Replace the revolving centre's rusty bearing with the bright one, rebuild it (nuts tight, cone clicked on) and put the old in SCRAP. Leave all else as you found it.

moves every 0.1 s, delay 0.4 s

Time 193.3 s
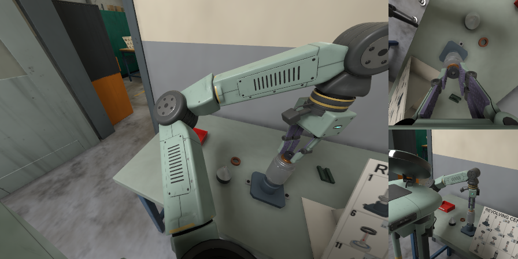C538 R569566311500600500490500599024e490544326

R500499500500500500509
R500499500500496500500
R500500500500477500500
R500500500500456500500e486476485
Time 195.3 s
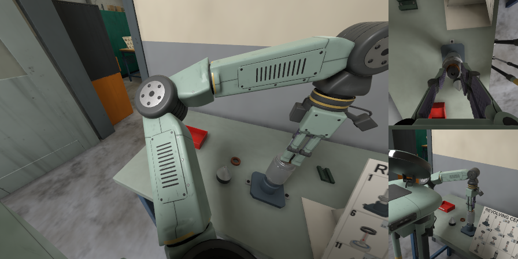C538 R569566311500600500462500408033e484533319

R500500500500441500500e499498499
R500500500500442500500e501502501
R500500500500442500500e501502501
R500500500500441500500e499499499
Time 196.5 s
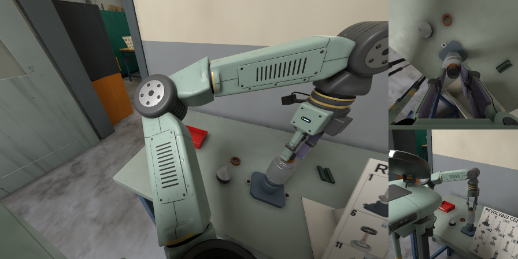C538 R569566311500600500591500541033e484532318

hold
hold
R500500500500501500480
hold
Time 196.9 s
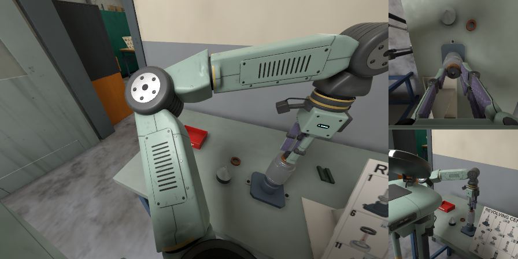C538 R569567311500600500542500591033e482528315

R500500500500501500500
R500500500500505500500
R500500500500524500500
R500500500500544500500
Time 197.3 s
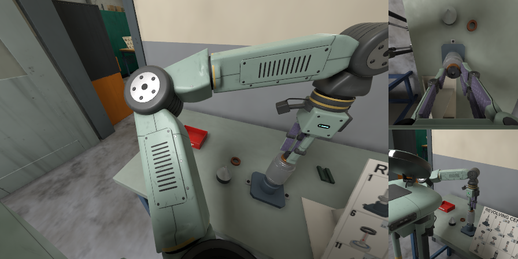C538 R569567311500600500541500591030e482527314

R500500500500556500500e513533524
R500500500500557500500
R500500501500558500500e510521514
R500500501500558500500e503508505
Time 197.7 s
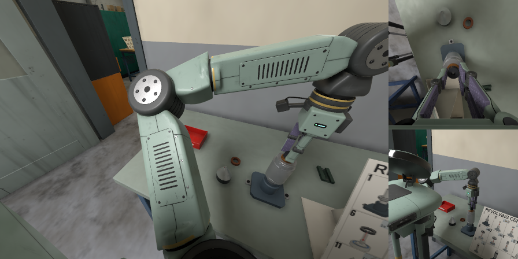C538 R569567311500600500553500585025e482529316

R500500500500558500500e502503502
R500500500500557500500e502503502
R500500500500558500500e500501501
R501500500500557500500e500500500
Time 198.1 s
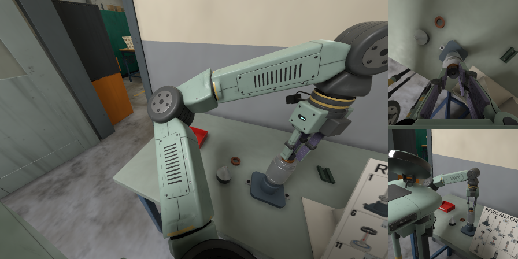C538 R569567311500600500600500510024e487541324

R501500500500557500500e498497498
R501500500500559500500e500498499
R501500500500557500500e501500500
R501500500500557500500e501500500
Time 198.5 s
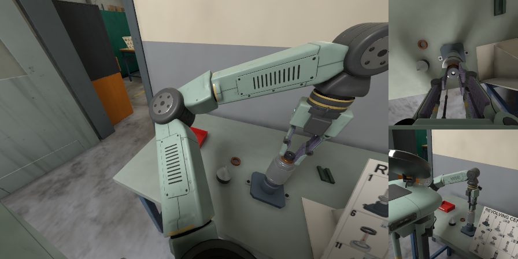C538 R569567311500600500575500434024e488542325

R501500500500558500500e500500500
R501500500500559500500e501501501
R500500499500558500500e500500500
R500500499500558500500e500499499
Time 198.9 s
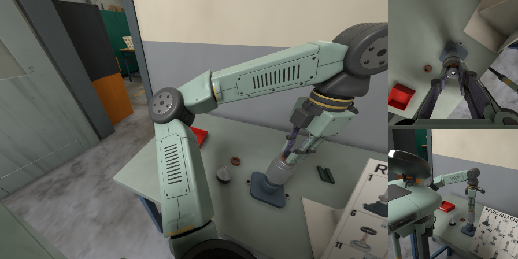C538 R569567311500600500512500401024e488542325

R500500499500559500500e499498499
R500500499500559500500e500499500
R500500499500558500500e501501501
R500500499500558500500e502503502
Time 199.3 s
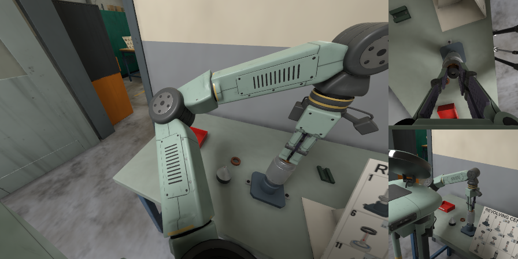C538 R569567311500600500428500431024e488542325

R500500499500558500500e500500500
R500500499500558500500e498497498
R500500500500557500500e498497498
R500500500500557500500e502505503
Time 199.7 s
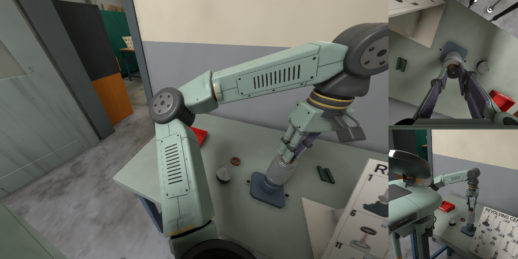C538 R569567311500600500400500507024e488542325

R500500500500558500500e504508505
R500500500500554500500e505509505
R500500500500536500500
hold
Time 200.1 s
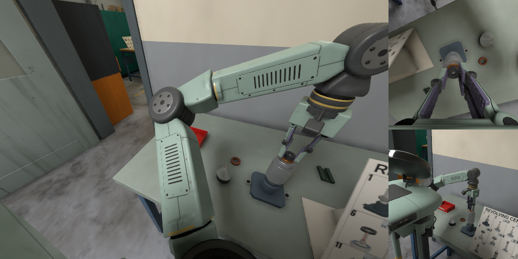C538 R570567311500600500430500571024e488541325

hold
R500500500500500500500
R500500500500500500510
R500500500500500500509
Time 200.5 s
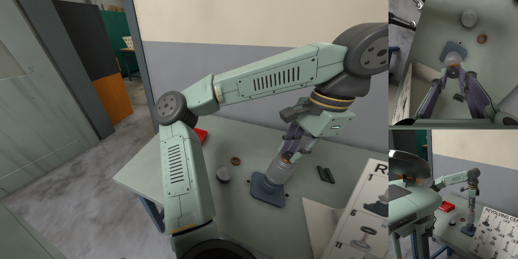C538 R569567311500600500493500600024e490545327

R500500500500496500500
R500500500500477500500
R499500500500456500500e486475485
R499499500500444500500
R500499500500442500500
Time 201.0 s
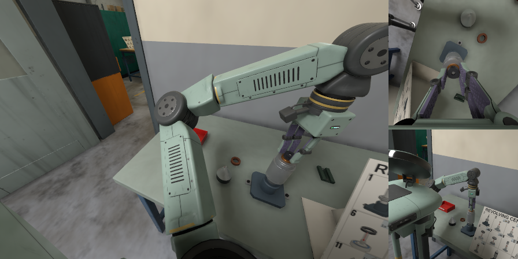C538 R570567311500600500495500600029e490545327

R500500500500442500500e493486489
R500500500500442499500e497497497
R500500500500442499500e499502501
R500500500500441500500e500500500
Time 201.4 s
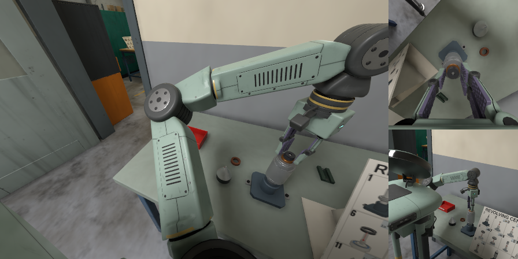C538 R569567311500600500446500584033e486537322

R500500500500442500500e501503502
R500500500500442500500e500500500
R500500500500442500500e499498498
R500500500500441500500e499499499
